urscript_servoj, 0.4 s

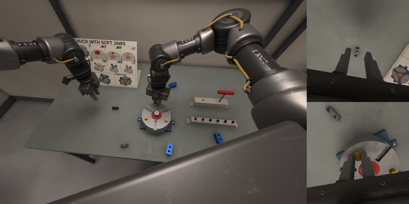R joints 91 21 -114 103 -67 -4 29, 488 -159 931, 0 0 -100, -62 -78 0, 15. L joints 99 10 -123 75 -62 16 49, 602 151 972, 0 0 -100, 96 -29 0, 31. Torso joints 827. Base. Head -17 56. Camera 118 -20 1511, 54 -17 -82, -30 -96 0
servoj([1.5957, 0.3643, -1.9829, 1.7942, -1.1690, -0.0642, 0.5113]) # right
rq_move(220) # right
servoj([1.7227, 0.1823, -2.1443, 1.3093, -1.0783, 0.2803, 0.8561]) # left
rq_move(184) # left
set_torso([0.827])
set_base([0.000, 0.000, 0.0000])
set_head([-0.3011, 0.9700])

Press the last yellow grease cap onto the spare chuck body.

servoj([1.5535, 0.3586, -1.9992, 1.7629, -1.1451, -0.1035, 0.4863]) # right
rq_move(255) # right
servoj([1.7207, 0.1781, -2.1464, 1.2993, -1.0781, 0.2852, 0.8515]) # left
set_base([0.000, 0.000, -0.0003])
